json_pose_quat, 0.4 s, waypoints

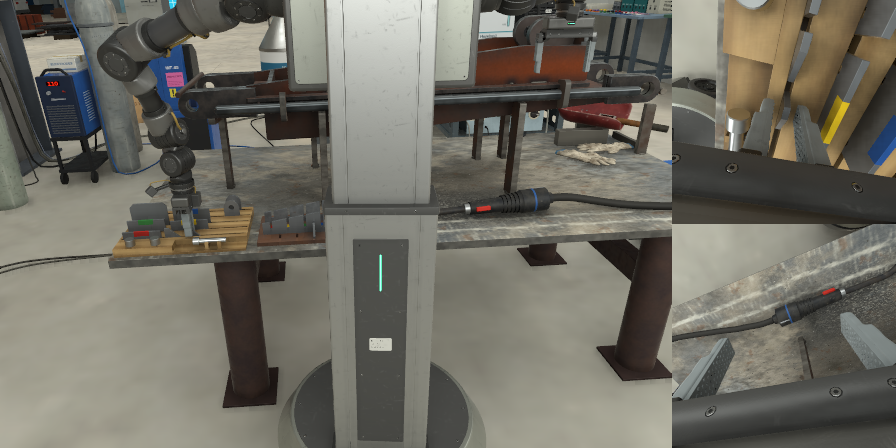R 356 -461 463, 0 0 -100, 0 100 0, 110. L 268 551 45, 0 0 -100, 99 14 0, 22. Base. Camera -1046 3 678, 90 8 -42, 8 -100 -4
{"right": {"position": [0.356, -0.461, 0.463], "rotation": [0.000, 0.000, -1.000, 0.000], "gripper": 0.110}, "left": {"position": [0.268, 0.551, 0.045], "rotation": [0.001, -0.657, -0.754, 0.001], "gripper": 0.022}, "base": [0.000, 0.000, 0.000]}

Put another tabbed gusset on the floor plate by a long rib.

{"left": {"position": [0.268, 0.551, 0.043], "rotation": [0.001, -0.657, -0.754, 0.000], "gripper": 0.000}}
